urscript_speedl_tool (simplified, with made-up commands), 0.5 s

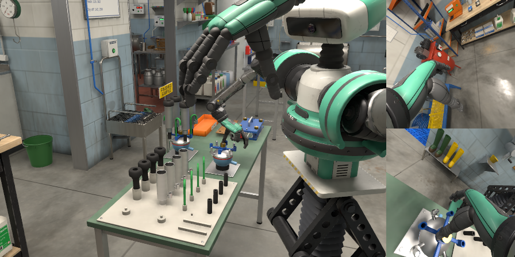R 197 647 1587, 1 100 1, 94 -1 -35, 96, tips 20 -13 123, 24 100 126, 6 100 125, -10 40 66, -21 39 59. L 51 111 454, 0 100 -1, 99 0 11, 96, tips 15 12 123, 21 -106 124, 4 -106 125, -13 -107 122, -28 -104 102. Base. Camera 780, 0 34 94, 100 1 0

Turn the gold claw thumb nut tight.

right: speedl(in_tool([0.006, 0.036, -0.001, 0.01, 0.00, 0.00]), a=5)
right: rq_move(16)
right: set_thumb([-0.003, -0.003, -0.001])
right: set_index([0.000, 0.000, 0.000])
right: set_middle([0.000, 0.000, 0.000])
right: set_ring([0.000, 0.000, 0.000])
right: set_little([0.000, 0.000, 0.000])
left: speedl(in_tool([0.000, 0.000, 0.000, 0.00, 0.00, 0.00]), a=5)
left: rq_move(0)
left: set_thumb([0.000, 0.000, 0.000])
left: set_index([0.000, 0.000, 0.000])
left: set_middle([0.000, 0.000, 0.000])
left: set_ring([0.000, 0.000, 0.000])
left: set_little([0.000, 0.000, 0.000])
set_base([0.000, 0.000, -0.002])
